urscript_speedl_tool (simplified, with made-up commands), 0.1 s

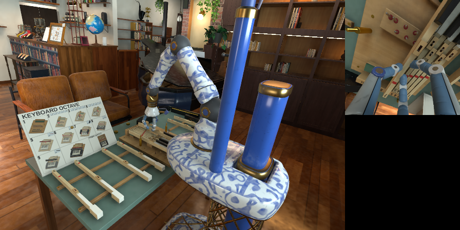R -89 561 1122, 2 100 4, -61 4 -79, 23, tips 0 -8 146, 21 14 146, -21 14 146. Base. Camera 650, 3 38 92, 100 -8 0

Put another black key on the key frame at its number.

speedl(in_tool([0.004, 0.002, 0.036, 0.00, -0.24, 0.01]), a=5)
rq_move(242)
set_thumb([0.000, 0.000, 0.000])
set_index([0.000, 0.000, 0.000])
set_middle([0.000, 0.000, 0.000])
set_base([0.000, 0.000, 0.00])
